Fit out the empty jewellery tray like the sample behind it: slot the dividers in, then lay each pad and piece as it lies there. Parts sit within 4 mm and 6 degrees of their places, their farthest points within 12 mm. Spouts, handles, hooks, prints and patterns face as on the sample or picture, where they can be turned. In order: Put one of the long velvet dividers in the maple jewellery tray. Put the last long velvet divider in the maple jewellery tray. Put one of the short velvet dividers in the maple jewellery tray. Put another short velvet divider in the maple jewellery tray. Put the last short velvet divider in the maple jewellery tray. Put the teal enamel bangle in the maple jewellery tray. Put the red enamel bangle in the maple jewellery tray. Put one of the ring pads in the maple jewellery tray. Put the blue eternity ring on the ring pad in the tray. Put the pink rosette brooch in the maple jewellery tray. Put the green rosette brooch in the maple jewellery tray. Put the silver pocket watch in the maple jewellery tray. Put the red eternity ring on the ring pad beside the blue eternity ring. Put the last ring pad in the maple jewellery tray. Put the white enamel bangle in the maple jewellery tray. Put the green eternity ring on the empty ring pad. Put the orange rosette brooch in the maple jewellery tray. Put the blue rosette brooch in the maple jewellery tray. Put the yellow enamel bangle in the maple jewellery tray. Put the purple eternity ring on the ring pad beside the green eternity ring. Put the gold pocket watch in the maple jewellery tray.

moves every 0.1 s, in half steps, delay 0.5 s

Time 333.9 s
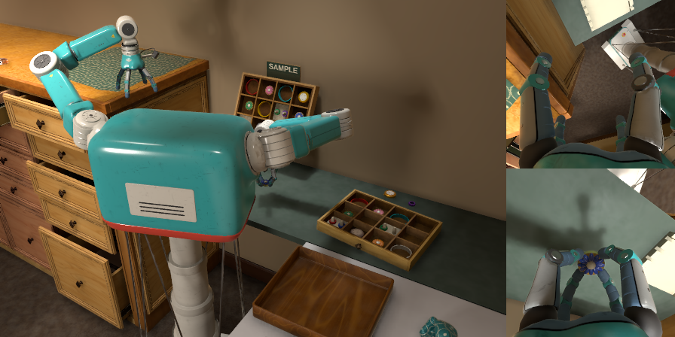C530 R513731622500600500438500578033t500477624i524500623m500524623r477500623e567654581 L397640642501600500597499475126t500573623i573500623m500427623r427500623e335615616

R499496498500498500500
hold
hold
R499496498
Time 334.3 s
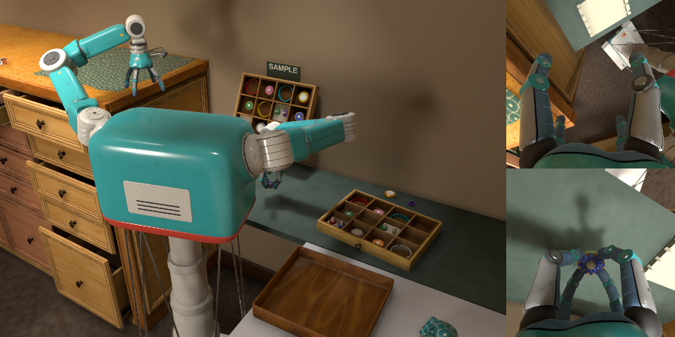C530 R516732621500600500441500581033t500477623i524500623m500524623r477500623e568655577 L401641644501600500596499472126t500573623i573500623m500427623r427500623e337614620

hold
hold
R517498490500502500500 B500500500
R538498478500506500500i484501494m501484494r515501494
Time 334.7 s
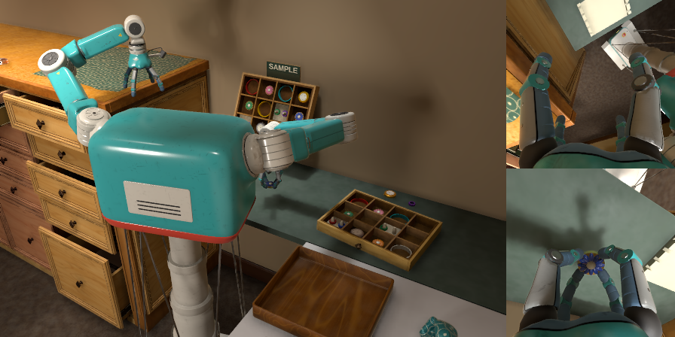C530 R515732621500600500440500580033t500477623i524500623m500524623r477500623e568655578 L400641644501600500596499473126t500573623i573500623m500427623r427500623e336615619

R561498468500508500500
R581498451500512500500 L505496497500502500500
R592494441500514500500
R593496446500514500500
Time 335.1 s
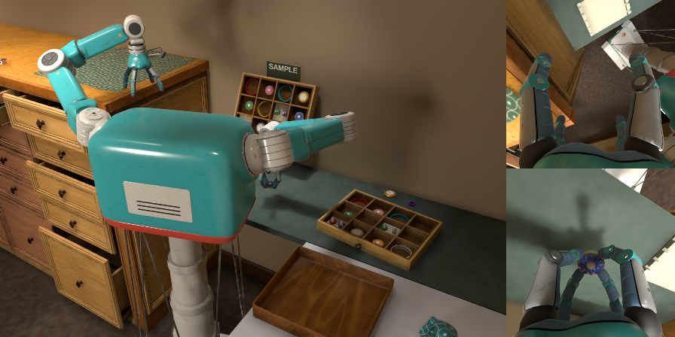C530 R516731621500600500439500579033t500477624i524500623m500524623r477500623e569654579 L399641643501600500596499474126t500573623i573500623m500427623r427500623e336615619

R593498452500512500500 L498500499500498500500
R593498452500512500500e535470423 L496500499
R594498448500512500500
R594498448500512500500i484501493m501484494r515501494 L495496494
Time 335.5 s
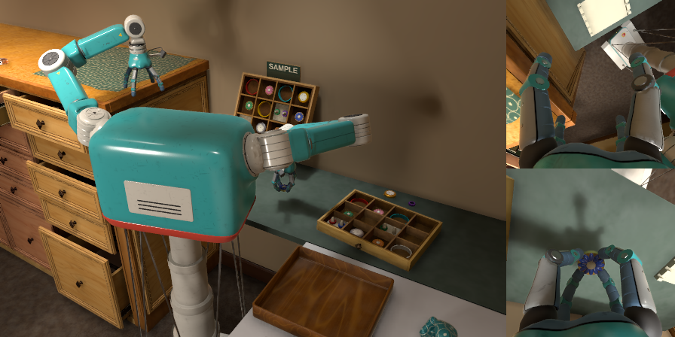C530 R533731611500600500447500585033t500477623i524500623m500524623r477500623e580651564 L400640644501600500596499472126t500573623i573500623m500427623r427500623e337615620

R594498448500514500500i484501493m501484494r515501494
R596498451500514500500i484501493m501484494r515501494
R596498449500514500500i484501494m501484494r515501494
R595498446500514500500i484501494m501484494r515501494
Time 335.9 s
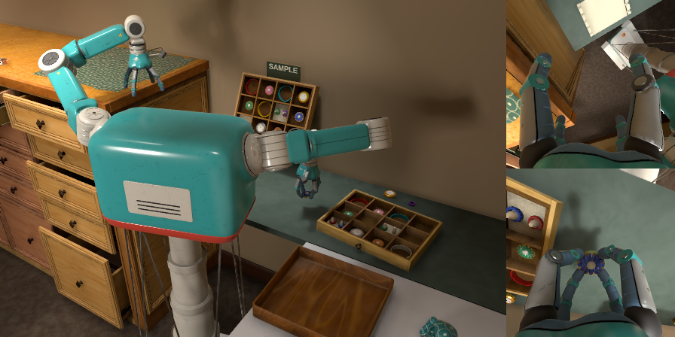C530 R553731600500600500455500589033t500477623i524500623m500524623r477500623e588645546 L400641644501600500596499473126t500573623i573500623m500427623r427500623e337614619

R595498446500512500500i484501494m501484494r515501494
R596498449500512500500i484501493m501484494r515501494
R596498449500514500500i484501493m501484494r515501494
R596498449501514498500i484501493m501484494r515501494
